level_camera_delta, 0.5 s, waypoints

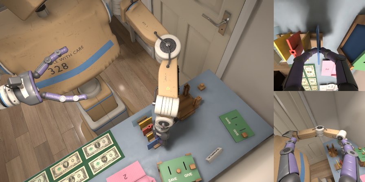R -230 421 317, 89 14 44, 35 41 -84, 126, tips 0 -74 146, 0 74 147. L -1 901 265, -13 99 -8, 52 0 -85, 3, tips 0 9 145, 0 -11 146. Base. Camera 1770, -10 86 51, 99 11 0

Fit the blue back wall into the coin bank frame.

R499500500500500500500 L508381512502478502497t500479488i500531481 B500500500
